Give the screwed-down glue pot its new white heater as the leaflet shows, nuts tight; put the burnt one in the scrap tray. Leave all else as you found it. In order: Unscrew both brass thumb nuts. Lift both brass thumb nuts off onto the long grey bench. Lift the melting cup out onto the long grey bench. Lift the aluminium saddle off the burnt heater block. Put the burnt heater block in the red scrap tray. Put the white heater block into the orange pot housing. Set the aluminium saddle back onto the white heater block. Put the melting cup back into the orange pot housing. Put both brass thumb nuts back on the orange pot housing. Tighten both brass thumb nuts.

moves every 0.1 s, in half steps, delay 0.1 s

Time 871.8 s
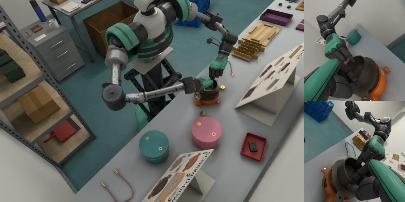C551 R541705428519598511559480578000t518540624i520551626m507545563r490543556l478542551e438661389 L559706448494598479560520578000t516457623i516445624m507455563r490458556l478458551e575685556

R500502500 L498502502
R500506500 L498506502
R500508500 L500508500
R500510500 L500510500
R500510500 L500510500
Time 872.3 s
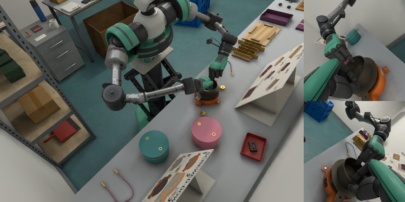C551 R541707428519598511559480578000t518540624i520551626m507545563r490543556l478542551e438661389 L559708449494598479560520578000t516457623i516445624m507455563r490458556l478458551e575686556

R500510500 L500510500
R500510500 L500510500
R498510502 L498510500
R498510502 L498510500
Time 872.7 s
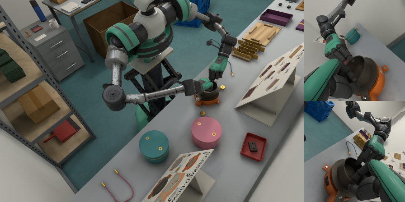C551 R541709428519598511559479578000t518540624i520551626m507545563r490543556l478542551e438662389 L559710448494598479560520578000t516457623i516445624m507455563r490458556l478458551e574686557

R498510500 L498510500
R500510500 L500510500
R500508500 L500506500
hold
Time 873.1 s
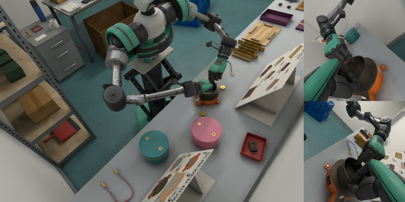C551 R541712428519598511559479578000t518540624i520551625m507545563r490543556l478542551e438664389 L559712448494598479560520578000t516457623i516445624m507455563r490458556l478458551e574687557

R500498500 L500498500
hold
hold
hold
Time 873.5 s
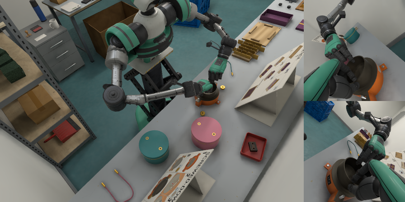C551 R541712428519598511559479578000t518540624i520551626m507545563r490543556l478542551e438664389 L559712448494598479560520578000t515457623i516445624m507455563r490458556l478458551e574687557

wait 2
R500500502t503510496i499489495 L500502502t501492497i501507497
R500502502t501502499i500498499 Lt500499500i500501500
R500500502t500499500i500501500 Lt500501500i500499500
Rt501499500i501502500 L500500500t500502500i500499500
Rt501498500i501502500 Lt500502500i500499500
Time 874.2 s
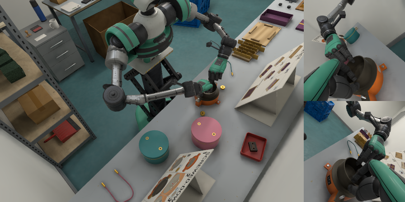C551 R541712428519598511559479578000t517538624i520552626m507545563r490543556l478542551e438664389 L559712449494598479560520578000t515458623i516443624m507455563r490458556l478458551e574687557

R500498500t501498500i501503500 L500498500t500503500i500498500
R500492500t499493500i499509500m500499503r500498502l500499502 L500492500t500511500i499491500m500501503r500501502l500501502
R500484498t498487500i497514500m500499507r500497504 L500484502500498500500t500517501i499485501m500500504r500503503l501502503
R499476494498500502500t498483500i497518500m500498507r500498507l501498505 L502474502500494500500t500520501i499482501m500502505r500501506l501502506
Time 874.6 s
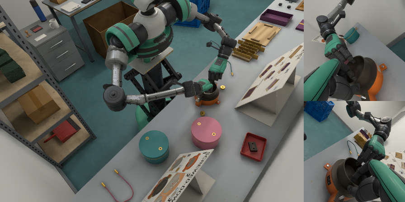C551 R541711428519598511559479578003t517533624i520558625m507544565r490542557l478541552e438663389 L559712449494598479560520578004t515465623i516437624m507456564r490458557l478459552e574686557

R499470484497498505500t499486500i497515500m500500506l501499503 L509470502504488501500i500489501m499501506r500501504l500500504
R500472465492494510500t499492500i497509500m500500505r500500504l501498504 L519474503508474500500t500508500i500496500m499501507r500500503l500500502
R498482445489492516500i498504500r500500502l501498503 L529480503513462502500r500500502l500500502
R497502433488490521500r500500502 L537490503517450503500r500500502
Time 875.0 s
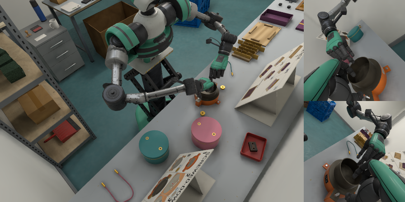C551 R541706425516598509558484580026t516518624i516575625m507543572r490540563l479540556e439661389 L561707449496598481551518584026t515481624i515423626m506457571r490460562l478460557e575685558

R497522431488490521500r500500502l500500502 L542500504521442502500r500500502
R497544442490492514500 L542512504519442503500r500500502l500500501
R498558458494496509500e519508503 L541522502516448501500
R497562476 L533540504513462502500
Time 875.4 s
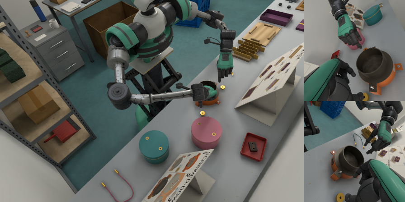C551 R540710411502600502554497584028t515517624i515576625m507543574r490540566l479538559e445660389 L569706450499600493515507599027t515482624i515424625m506457574r490460565l478460558e577682558

R499554486 L527554503508476500500l501501501
R499540494 L517562503504488499500
R500524498 L508556500
R500510500 L504542501
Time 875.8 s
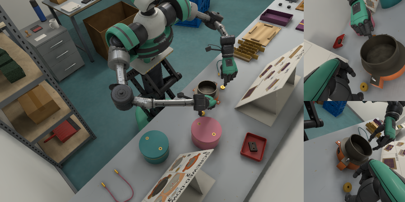C551 R539721407500600501554499584028t515517624i515576625m507543574r490540566l479539559e447663390 L575717451499600500495500600027t515482624i515424625m506457574r490460566l479461560e575685558

L502524500
L498510500
L498502500
hold
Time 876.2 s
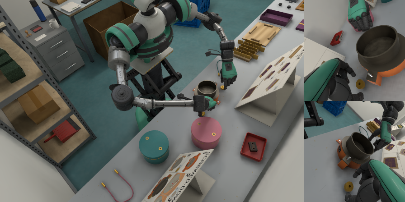C551 R539723407500600500554500584028t515517624i515576625m507543574r490540566l479539559e447664390 L576723451500600500495500600027t515482624i515424625m506457574r490460566l479461560e574686559

hold
R498508500t500505500i500495500 L498510498t500495500i500505500
R498518500498498500500 L496518499
R498522500t500505500i500495500 L496522499
R500518500500500500500t500504500i500495500 L498518500t500496500i500505500
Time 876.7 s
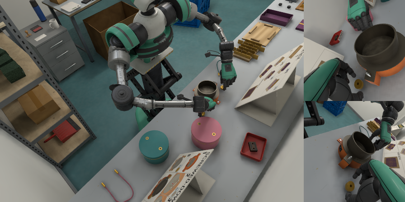C551 R539725407500600500553500585023t515520624i515572626m507543574r490540566l479539559e447665390 L575725451500600500495500600022t515479624i515427625m506457574r490460566l479461560e573687559

Rt500504500i500495500 L500512500
Rt500504500i500495500 Lt500497500i500505500
Rt500504500i500494500 Lt500496500i500505500
Rt500504500i500494500 L500498500i500505500
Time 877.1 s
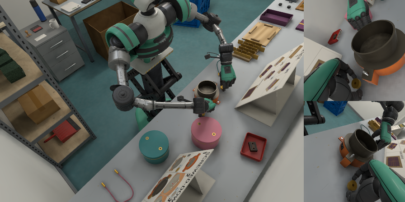C551 R539727407500600500553500585016t515525624i515567626m507543574r490540566l479539559e447666390 L575728451500600500495500600016t515476624i516432625m506457574r490460566l479461560e573688559

Rt499504500i500494500 Lt500496500i500505500
Rt500501500i500498500 L500496500t499500500i500501500
R500490500t500506499i501493498m500500499r500500499 L500484500t500495499i500505498l500500499
R500474500t501511497i502488496m500500497r500500497l501501498 L500468500t501491498i501510497m500500497r500500497l500500498
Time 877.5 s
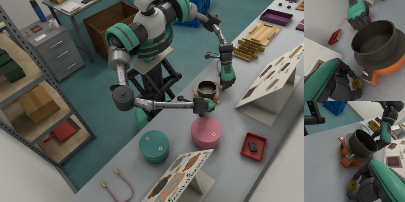C551 R539727407500600500553500585012t515527625i515563626m507543574r490540566l479539559e447665390 L575728451500600500495500600013t515473625i516435626m506457574r490460566l479461560e573688559

R500452502500496500500t501515496i502485495 L498446502500492500500t501487496i501513496l501500497
R499438506500488500500i502487495m500500497r500500497l501500497e505474495 L494432503500480500500m500500497r500500497
R498440513500472500500t501516495i502485495m500500497r500500497l500500497e518474497 L491438504502462500500t501486496i502513496m500500497r500500497l501499497
R497450519500458500500m500500497 L486454503502444502500m500500497
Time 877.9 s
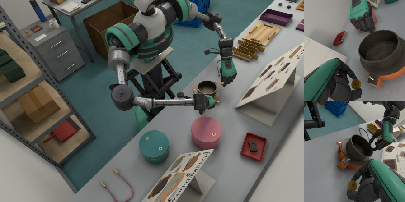C551 R539717408500600500548500588010t515528624i515561625m507544571r490540562l479539557e448661389 L575716451500600500485501599010t515472624i515437625m506457570r491460562l480461557e575685558

R496462523500446502500t502515496m500500497r500500497l500500498 L484466503500432502500m500500497r500500497l500500498
R495468527500438502500m500500497l500501498 L482472503500430500500m500500497r500500497l500500498
R495472529500438500500m500500497r500501497l500501498 L474478505500436500500
R495476536500442500500 L467482506502448500500m500500497r499499498l500499498
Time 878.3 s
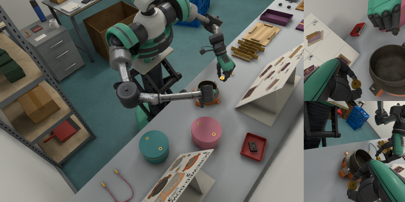C551 R538710412500600500516500599010t515528624i515562625m507544567r490540559l479540554e455660390 L572710452499600499447500585010t515472624i515437625m506457567r491460559l479461554e574689553

R492484544500456502500t501515496m500500497r500501498l500501498e534490510 L467490508502466500500
R491492551500470502500e522492506 L473498507502484500500
R492498544 L483502505m500499498r500499499l500499499
R492500534500496500500m500501499r499501499l500501499
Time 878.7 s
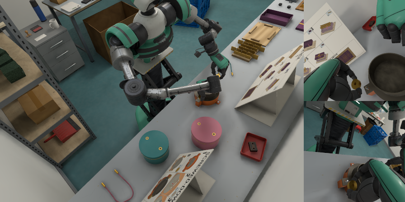C551 R537706421500600500482500598010t515528624i515562625m507544564r490541557l478541552e462658392 L566707453500600499426500567010t515472624i515437625m506457564r490459558l479460552e572693545

R495500517
L500498498m500499500r500499499l500499499
hold
hold
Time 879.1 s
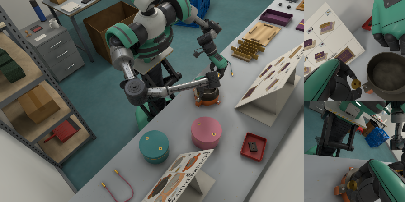C551 R536706425500600500481500598010t515528624i515562625m507545563r490542556l478542551e462659392 L565708453500600500426500567011t515472624i515437625m506456563r490459557l478458551e572693545

L500500500
R498502498 L498504498
R497508496 L495508497
R497510496 L493510497
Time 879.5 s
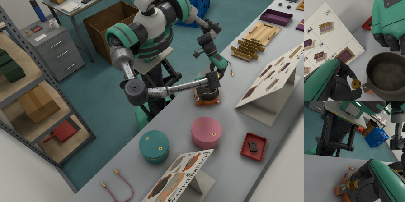C551 R536707425500600500481500598010t515528624i515562625m507545563r490542556l478542551e462659392 L564708453500600500426500567011t515472624i515437625m506455563r490458556l478458551e571693545

R497510496 L495510497
R498510498 L496510499
R498510500 L498510500
R498510500 L498512500
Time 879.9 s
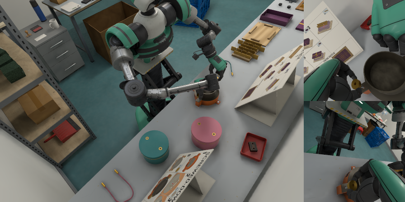C551 R535710424500600500481500598010t515528624i515562625m507545563r490542556l478542551e462660392 L564711453500600500426500567011t515472624i515437625m506455563r490458556l478458551e571694545

R498510500 L498512500
R500510500 L498510500
R500510500 L500510500
R500510500 L500510500
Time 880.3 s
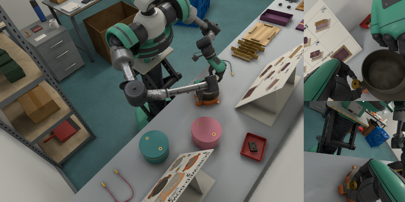C551 R535712424500600500481500598010t515528624i515562625m507545563r490542556l478542551e461661392 L563713453500600500426500567011t515472624i515437625m506455563r490458556l478458551e570695546

R500510500 L500510500
R500510500 L500512500
R500510500 L500512500
R500510500 L500510500
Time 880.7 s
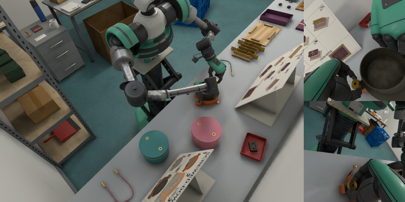C551 R535714424500600500481500598010t515528624i515562625m507545563r490542556l478542551e461662392 L563715453500600500426500567011t515472624i515437625m506455563r490458556l478458551e570695546

L500506500
hold
L500500500
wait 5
Rt501509498i501492498 L502500500t500492498i501507498r500499500
R500500500t500501500i500499500 L502502500t500499500i500501500r500499500
Rt500499500i500501500 L502500500t500501500i500499500r500501500
R500498500t500498500i500501500 Lt500501500i500498500r500501500
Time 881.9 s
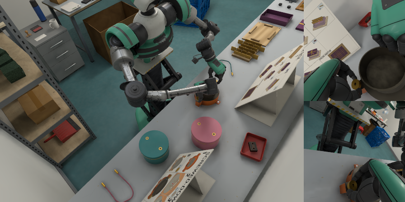C551 R535715424500600500481500598012t515527625i515563626m507545563r490542556l478542551e461662393 L563716452500600500426500567013t516474624i515436625m506455563r490458556l478458551e569695547

Rt500498500i500502500 Lt500501500i500498500
R500498500t500498500i500502500 L500498500t500501500i500498500
R500494500t500497500i500506500m500500502r500499502l500499501 L500494500t500501500i500498500
R500486500t500499500m500499507r500498506l501498505 L500486500
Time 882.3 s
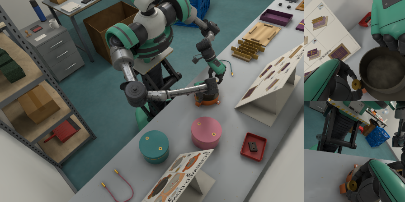C551 R535715424500600500481500598015t515525624i515565626m507545563r490542556l478542551e461662393 L564716452500600500426500567016t515475624i515434625m506455563r490458556l478458551e569695547

R500472500i500503500m499499509l500499503 L498474500
R498466500m499499507l501498505 L498466500
R500474500m499500505r500500502l501499504 L500474500i500499500m500501503r500501502l500501502
Rm500500502r500500502 L500488500i500498500m500500506r500501506l500501503
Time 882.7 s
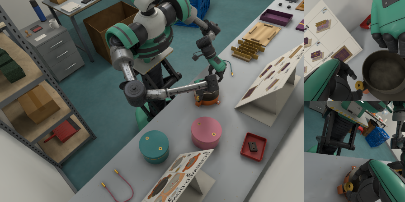C551 R535709424501600500481500598018t515524624i515570626m506543572r490540562l478539556e461661392 L563711452500600500426500567017t515476624i515433625m506455563r490458556l478458551e570695545

Rm500500502r500500502 Lm500500506l501502506
Rr500500502l500500502 Lm500500503l500501504
Rt500503500i500495500r500500502 Lt500497500i500502500m500501506r500500505l501502505
R500502500500496500500t500509500i500490500 L500502502500498500500t500492500i500507500
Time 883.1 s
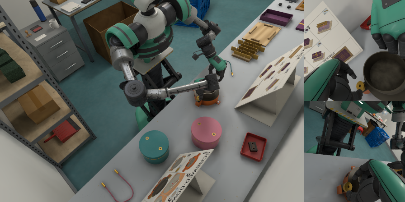C551 R535709424500600500481500598016t515525624i515569626m506543574r490540565l478539559e461660392 L563710452500600500426500567017t515475624i515431625m506456570r490460563l478460557e570694544

R500502500500494500500t500505500i500494499 L501502504500496500500t499488500i500511500
R500502500500494500500t501507499i501492498m500501499l501500499 L501502504500496500500t500497500i500504500l500500501
R500500500500494500500t500501500i500496500m500501500l501500500 L500500502500496500500t500495499i500505499m500500499r500500499l500499500
R500500500500494500500t500504500 L500498500500496500500t500499500i500502500m500500501r499500500
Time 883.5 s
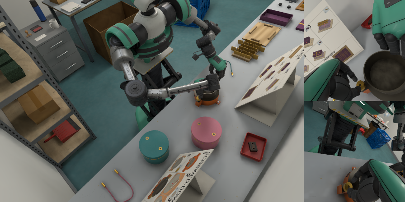C551 R535709424500600500477500597005t515532624i516560625m506544574r490540566l479539559e462661392 L564711453500600500425500566005t515467624i516439625m506456574r490460566l479461559e570695545

R500500500500494500500i500498500m500500501 L500498500500496500500t500499500i500501500
R500500500500494500500t500501499i500497499 L500500500500496500500t501494498i501506498m500500499r500500499l500500499
R500500500500492500500t500506498i501492498m500500499r500500499l500500499 L500502500500496500500t500499500i500501500m500499500r500500501l500501500
R500508500498492500500t500502500i500500501m500499500r500500501l499500500 L500508500500496500500t500498500i500501500m500500499
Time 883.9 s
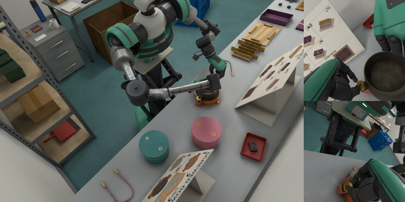C551 R535709424500600500473500596001t515534624i516557625m506544574r490540566l479539560e463661393 L564711453500600500423500563000t516463623i516443624m506456574r490460565l479461559e570695544

R500514500498494500500t500502500i500499500m500500499r501500500l500500499 L500514500500496500500t500495499i501504499m500500498r500500499l501500499
R498512500t501507499i501494498m500500498r500501498l500500498 L500512500t501488496i502511496m500500497r500500497l501499497
Rt500499501i500502500m500500501r500501500l501500500 Lt500502501i500498501m500500501r500500501l500500501
Rm500500501r500500501 Lt500499500i499500500m500500501r500500501l500500501
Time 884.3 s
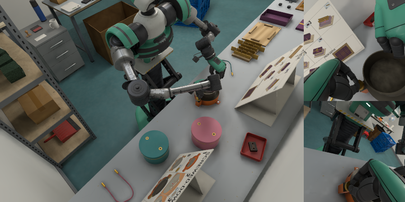C551 R535712424500600499469501595000t516539623i517552624m506544573r490541565l478539558e465661393 L564713453500600500421500562000t516459622i517447623m506456571r490460564l479461557e569696544

Lt499505502i499496502m500500503r500500502l500500502
R500500500500508500500 L500500500500508500500t499500500i500499500m500500501
R500508500500550500500e459502485 L500508500500550500500t500495498i501505498m500500498r500500498l500500498
R500514500500594500500e416504477 L500514500500596500500t501489496i502510496r500500497l501500497
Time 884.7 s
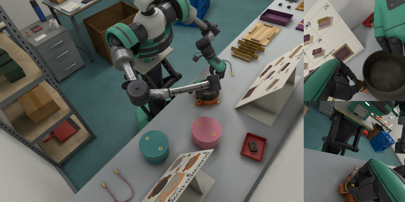C551 R535712424500600499483501598000t515536625i516556625m506544574r490540566l479539559e461661392 L564713453500600500431500572000t516460623i517446624m506456573r490460566l479461559e570694547

R500516498500618498500e394502475 L500516502500620498500m500500497
R501516496502624498500i499503501e391496482 L502514500500622500500m500500497r500500497l501499497
R501514494502616500500 L502514500500614500500m500500497r500500497
R499514494502606500500t501502499i499504501 L500514498500606502500m500500497l500500498
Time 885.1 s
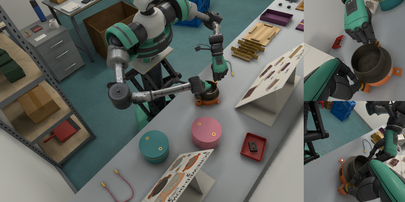C551 R535712425500600499554500584000t515535625i517555625m506544574r490540566l479539559e445661389 L563713453501600500498500600000t516458622i517447623m506456570r490460562l479460555e575685557

R499514494500600500500i498504501 L500514500500600502500m500500497r500500497l500500498
R499514496500594500500i499504502e460510504 L500514500500596500500m500500497l500500498
R499514496500592500500t500500501i499504501e476544511 L502514498500594500500m500500497r500499497l500499498
R499516496500602502500t500499500i499504501e494578522 L502514498500602500500m500500497l500499498
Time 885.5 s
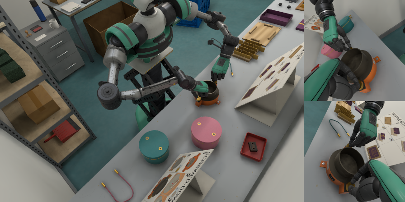C551 R535712425501600500596499529000t515537624i516556625m506544574r490540566l479539559e433659389 L563713453501600500563500578000t516458622i517447623m507456566r490460559l479460553e578682552

R499516496500614502500e523580522 L500514498500612500500i501508497r500499498
R499512494498620502500i499504501 L500512498500620500500m500499498r500499499l500499499
R499506494498620502500i499503501 L500506498502622500500e506468395
R499496496498556502500 L500496498502556500500r499499499e518452456
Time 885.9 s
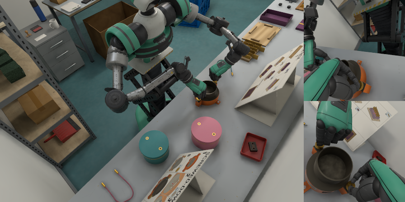C551 R535712424501600500582499443000t515536624i516559626m506544574r490540566l479539559e442675393 L563713453500600499600500498000t517458622i517447623m507455563r490459557l478458551e580679529

R500486498498460502500 L502484498502458500500r499499499
R498482500498400502500i500499500 L500482502500398502500r500499499
R496486503500384500500i501498499 L497488505500386502500t499506502i499495502m500502511r500502510l501503509
R498494500502388500500i501497499 L499496504500388502500
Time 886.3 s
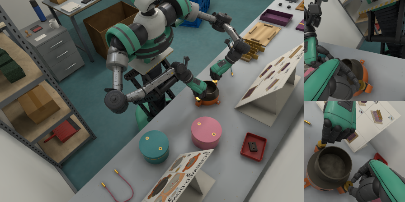C551 R534710424499600499599501489000t515536624i516559626m506544574r490540566l479539559e434670391 L563710453500600500589500546000t516459623i517447624m507456565r490459558l478459553e583676542

R502498498502392500500 L500498500500392500500r500501508
R504498497502394498500 L502500498498394500500r500500502l500500502
R504498497502392498500 L500498498498392500500e484508556
R502498500502388500500 L500498500498388502500e469546530
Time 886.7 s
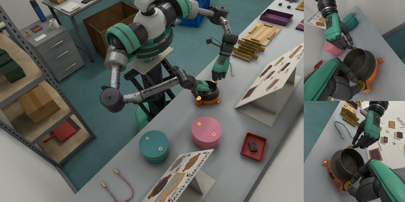C551 R535710424500600499585501553000t515536624i516557625m506544574r490540566l479539559e433667391 L564711453500600501540499591000t515463624i516443625m507457574r490460566l479461560e582675554

R502498502502384502500 L500498502498384500500e466560502
R503500504502382502500 L502500500500382500500
R503508504502380502500e607496518 L502508500500378500500
R500520502500382502500e604488523 L502520500500382500500
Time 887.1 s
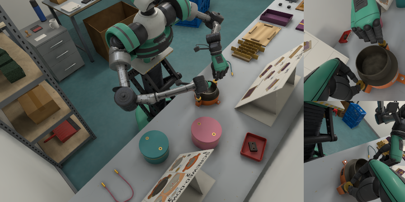C551 R535710424500600500518500598000t515536624i516557625m506544574r490540566l479539559e449669392 L564711453499600500460499592000t515464624i516443625m507457574r490460566l479461560e576684556

R500522500500454500500e541500511 L500520498500454498500
R500516500500550500500e456518494 L498516498499550496500
R496514501498606502500t499498501e405520483 L498514500502606498500
R496514499500620502500t501503499i500495498m500500499r500500499e395510485 L498514500502618498500
